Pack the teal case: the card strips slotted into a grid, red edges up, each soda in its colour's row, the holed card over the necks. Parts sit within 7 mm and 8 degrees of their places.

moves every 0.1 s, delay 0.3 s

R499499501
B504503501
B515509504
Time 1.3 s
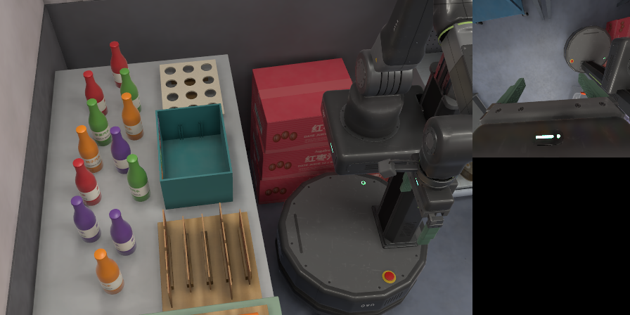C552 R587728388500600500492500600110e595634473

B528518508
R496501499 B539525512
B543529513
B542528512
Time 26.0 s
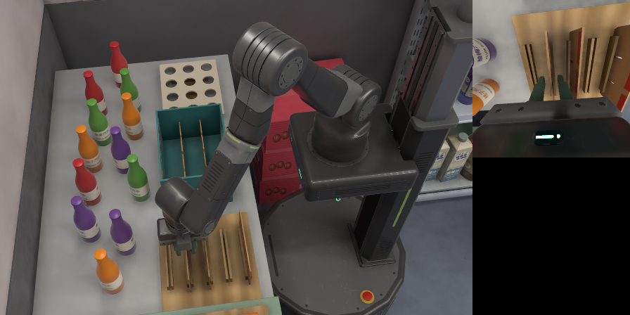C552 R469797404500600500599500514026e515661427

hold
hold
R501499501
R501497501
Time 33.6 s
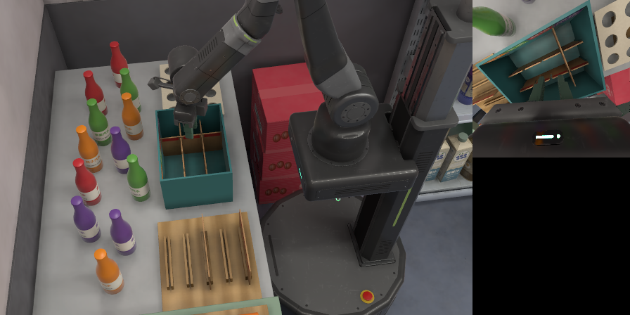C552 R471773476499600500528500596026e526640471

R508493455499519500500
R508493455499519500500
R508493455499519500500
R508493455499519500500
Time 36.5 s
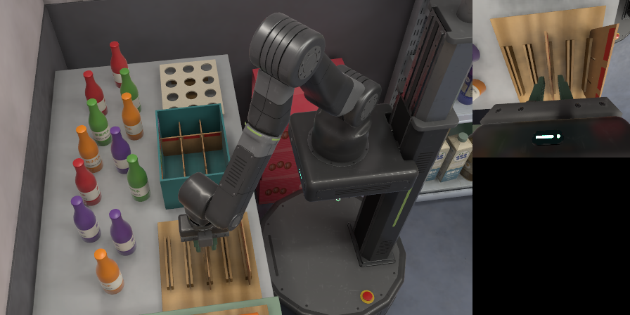C552 R481796406500600500599500514026e522657427

hold
hold
R501499501
hold
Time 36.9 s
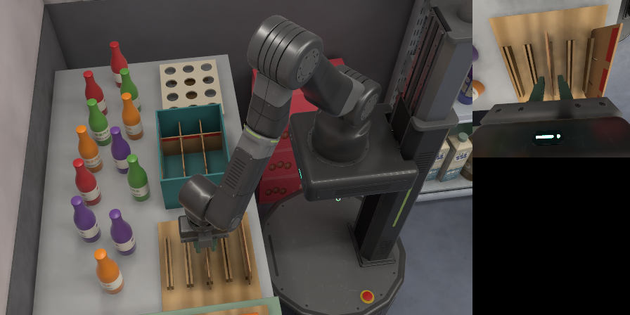C552 R481797406500600500599500514026e522657427

hold
R501497501
R501487501
R501474502500498500500
R500462504500492500500
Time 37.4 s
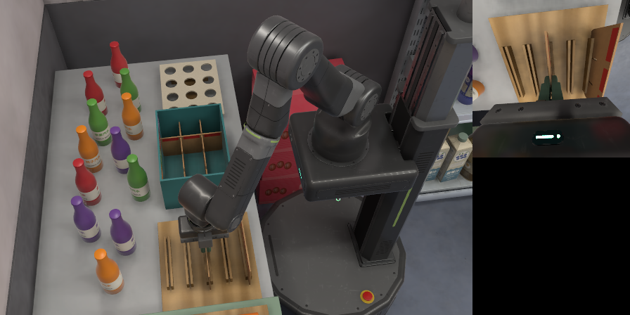C552 R481797406500600501599500514002e522657427

R500455507500485500500
R499455512500482500500
R498459517500481500500
R497465523500481500500
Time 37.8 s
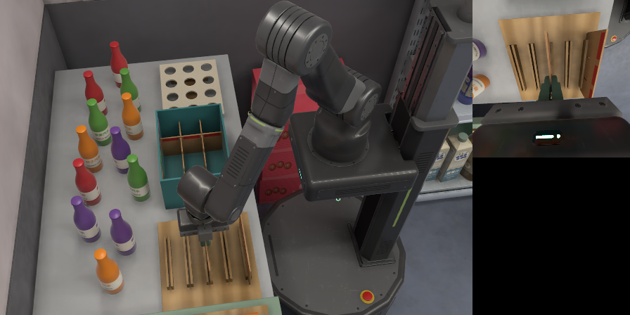C552 R481784407500600500598500522002e529648435

R496470529500481500500
R495476535500482500500
R495480539501482500500
R494485544501481500500
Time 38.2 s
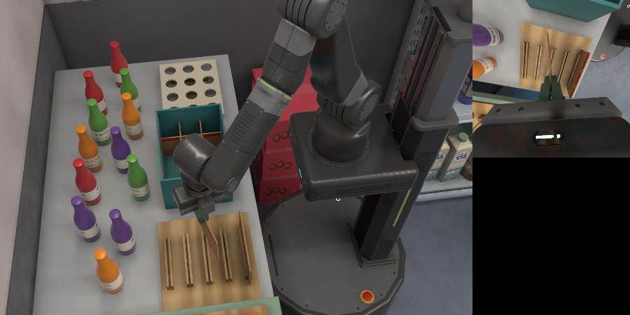C552 R480768415500600500588500548002e536641448

R493489548500481500500
R492491551500481500500
R492492553501481500500
R492493554501481500500
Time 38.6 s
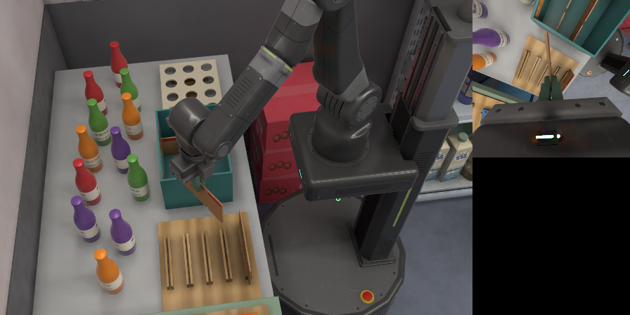C552 R478760432500600500571500571002e540637459

R492494554501481500500
R492494554501481500500
R493495552501481500500
R494502541501483500500
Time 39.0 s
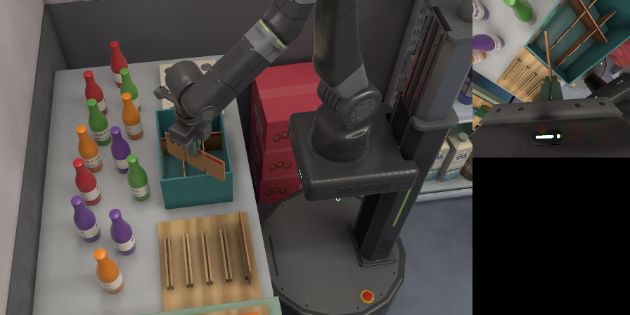C552 R474757455500600500548500588002e541635468

R496510528501486500500
R498515515501489500500
R499514506500493500500
R500508501500496501500
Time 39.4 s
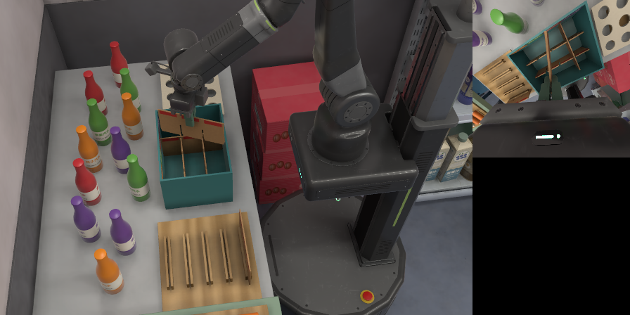C552 R471756474500600500523500597002e538635473

hold
hold
hold
R500509499
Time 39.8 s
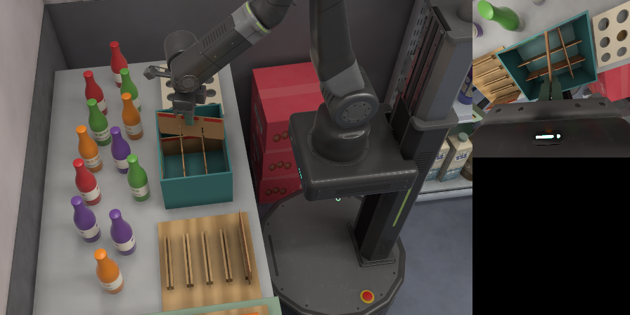C552 R471761477500600500514500599002e536636473

R500519499500500499500
R500521499500495499500
R500517500500489500500
R501515500500485501500
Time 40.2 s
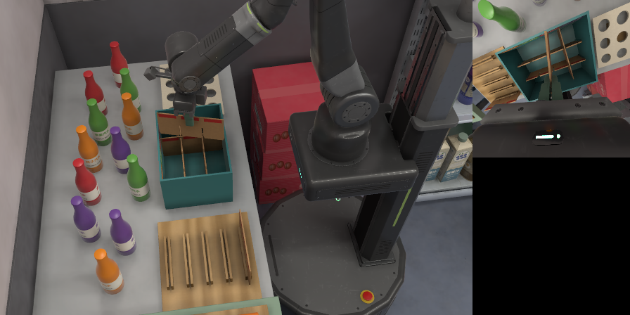C552 R471764477500600500514500599002e532637472

R501516500500485500500
R501515500500488500500
R500514500500492500500
R501516501500496500500
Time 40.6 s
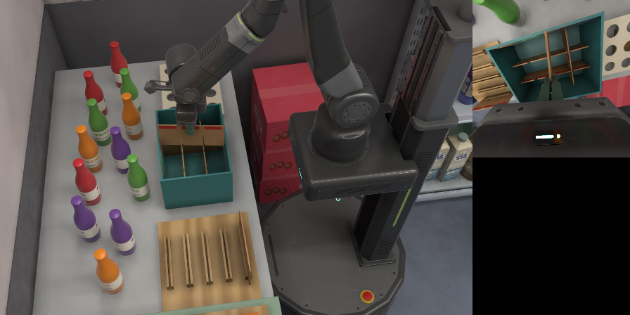C552 R471772477500600500497500600002e526640471

R501520501
R501525500
R501529500
R501529500
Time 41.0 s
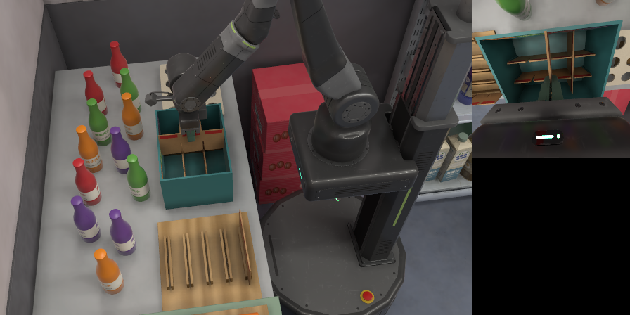C552 R470779477500600500487500599002e519643470

R501526500
R501521500
R501515500
R501507500
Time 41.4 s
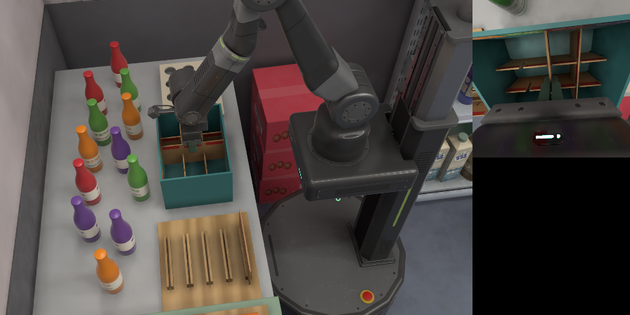C552 R470791477501600500487500599002e508650468

hold
hold
hold
hold
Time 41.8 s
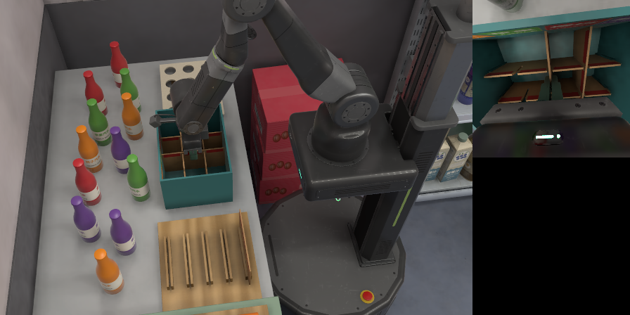C552 R470797477500600500487500599002e505653467

R501500500500499500524
hold
hold
hold
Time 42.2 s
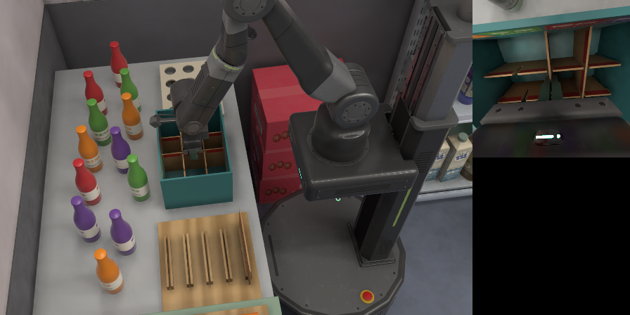C552 R470797477500600500487500599002e505653467

hold
hold
R501493500
R501482501
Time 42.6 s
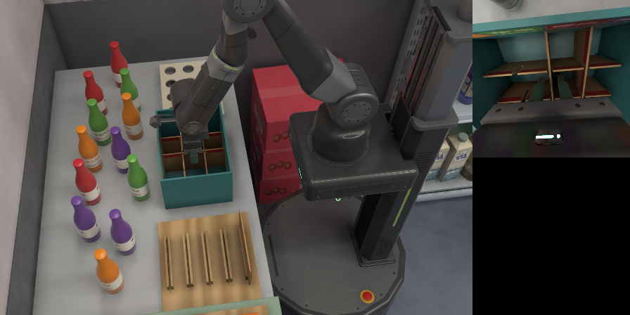C552 R471797477500600500486500599026e505653467

R501470500500504500500
R502462498500510500500
R504460495500515500500
R506462491500518500500
R509467486500519500500
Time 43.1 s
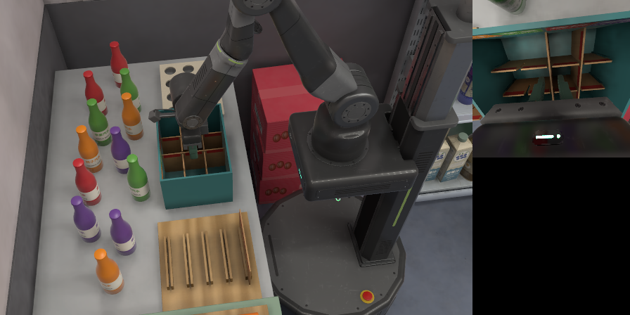C552 R471788477501600500491500600026e515646469

R511473482500519500500
R513478479499519500500
R515482476499519500500
R517486473500519500500
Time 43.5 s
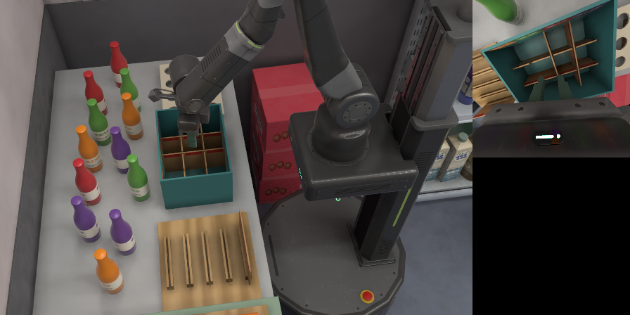C552 R473772472500600500517500599026e530638469

R519490470500519500500
R520494467500519500500
R522497464499519500500
R523498461499519500500
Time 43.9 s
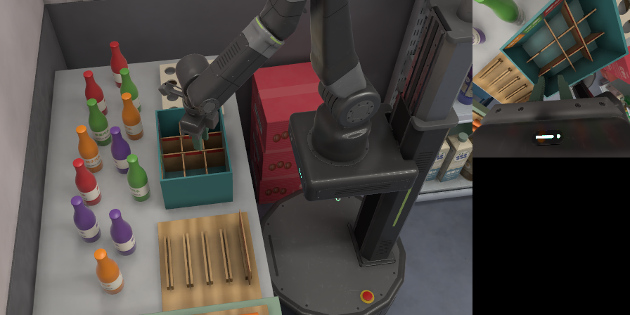C552 R480765461500600500544500590026e540635467

R523499460499519500500
R524499460499519499500
R524500460499519499500
R523500461499519500500
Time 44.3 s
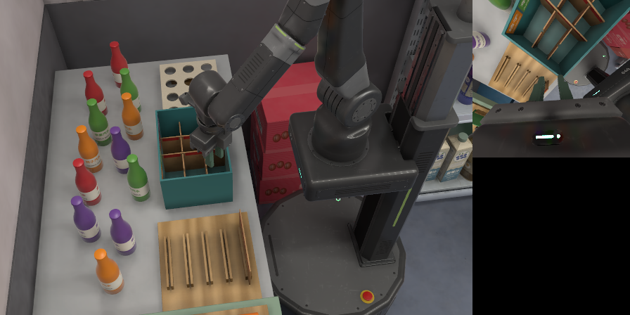C552 R489764445500600500568500574026e546634463

R523501461500519500500
R520507466499519500500
R514518475499519500500
R508527486499518499500
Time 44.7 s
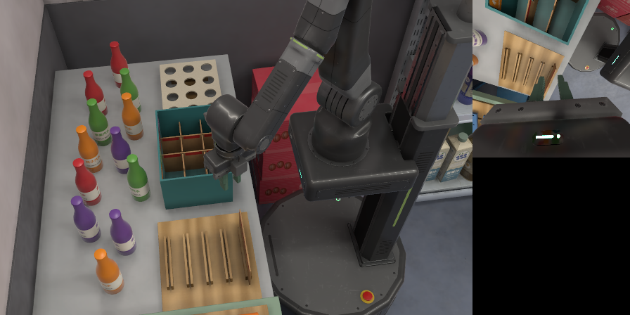C552 R499764428500600500586500552026e550634458

R503532495499516499500
R501530500499513500500
R501523501500509500500
R501513501500506500500
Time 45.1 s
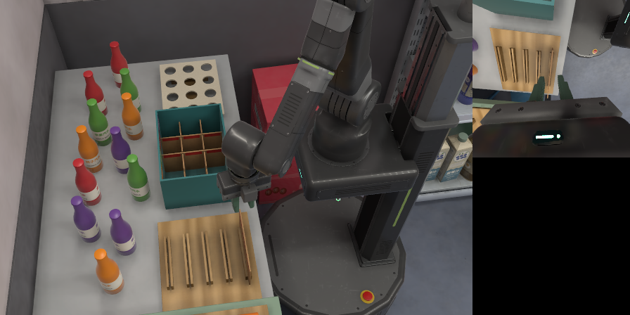C552 R504773418500600500596500526026e546638447

R500505501
hold
hold
hold
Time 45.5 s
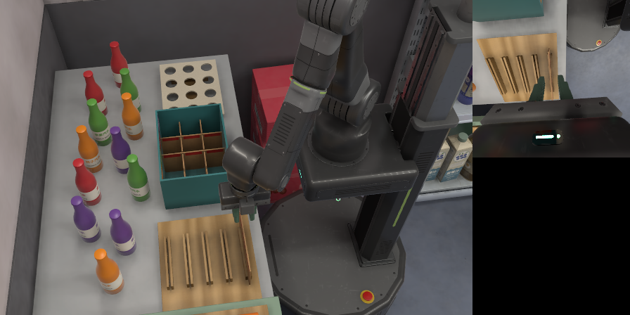C552 R505781418500600500599500514026e542641442

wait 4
R500509493
R501518484
R502526480
R502528481
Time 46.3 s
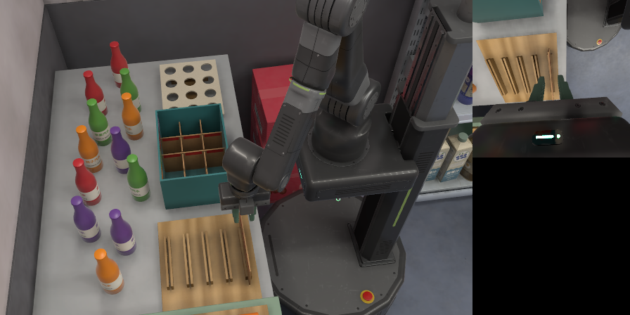C552 R504783417500600500599500514026e541642440

R501525489
R500518497
R501509501
hold
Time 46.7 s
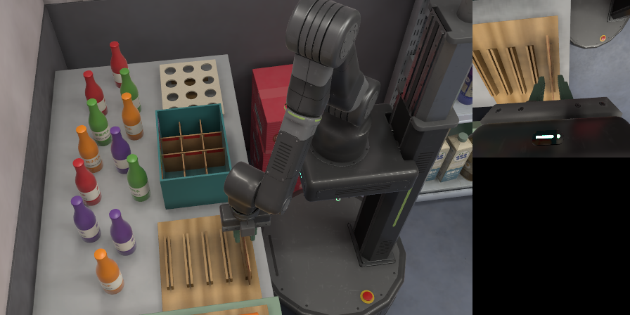C552 R505794409500600500599500514026e536650428

hold
R500499501500500500474
hold
hold
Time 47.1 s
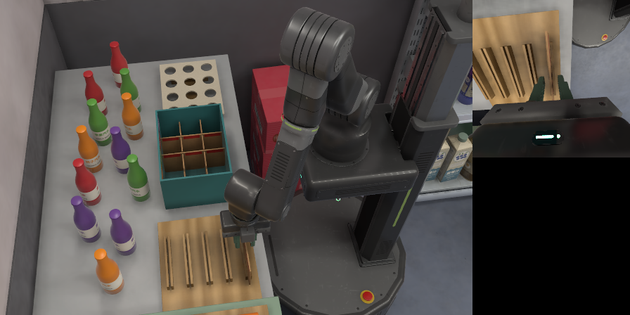C552 R505796409500600500599500514026e535651426

hold
hold
hold
R500498501
R500487501
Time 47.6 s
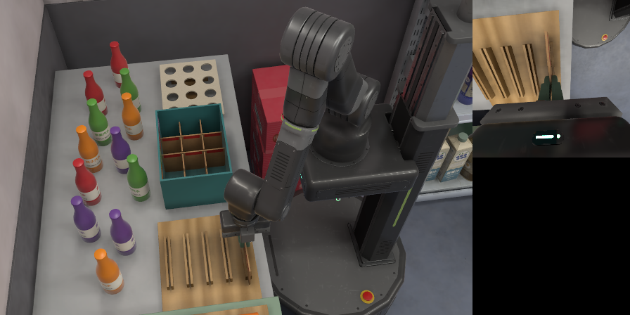C552 R505796409500600500599500514002e534652426

R500474501500498500500
R500462503500492501500
R498456505500485501500
R496455509500482500500
R493459513500481500500
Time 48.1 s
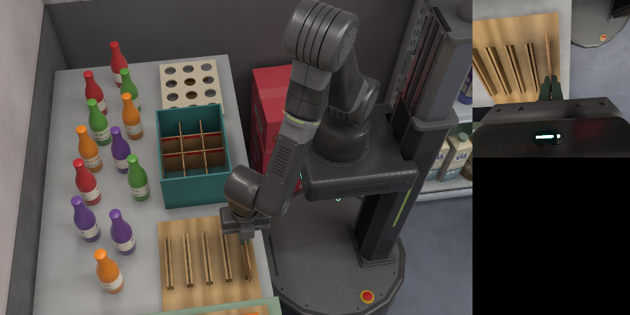C552 R505789409500600500599500516002e539645434

R490463517500481500500
R488467520500481500500
R485472525500482500500
R482476529501482500500
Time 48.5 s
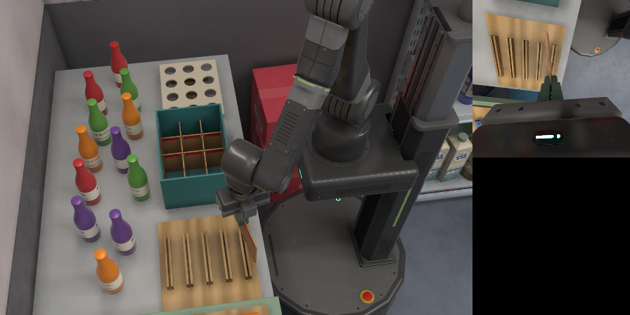C552 R503771413500600499591501542002e547637450

R479481534501481500500
R477485537501481500500
R475488541500481500500
R474491544500481501500
